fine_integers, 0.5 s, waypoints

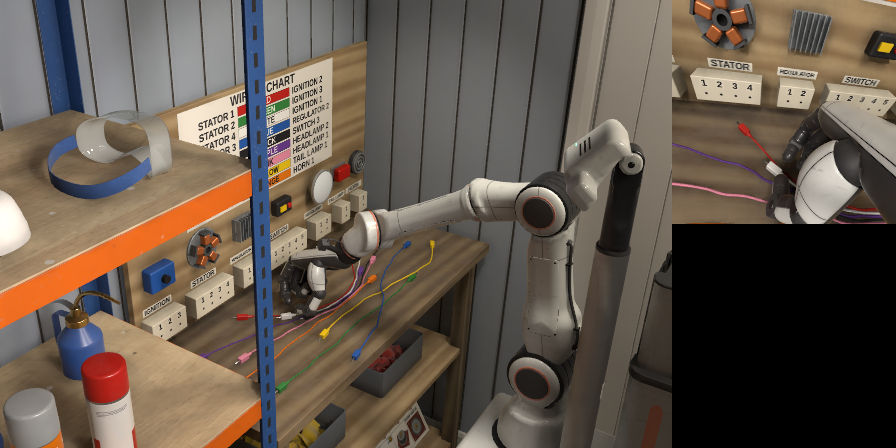R 640 63 22, 13 40 -91, 95 -33 -1, 10, tips 25 44 154, 25 89 156, 9 62 105, -14 57 94, -30 56 85. Base. Camera -291 1284 1011, 50 -74 -45, -83 -56 1
64038,6344,2187,-23179,-16486,-5016,966,2474,4441,15425,2493,8901,15641,918,6172,10549,-1390,5697,9425,-3044,5573,8494,0,0,0

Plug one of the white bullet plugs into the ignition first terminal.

64615,7220,281,-22933,-16746,-5054,998,2477,4405,15431,2486,8923,15637,912,6172,10560,-1391,5696,9428,-3015,5577,8508,-5,8,6
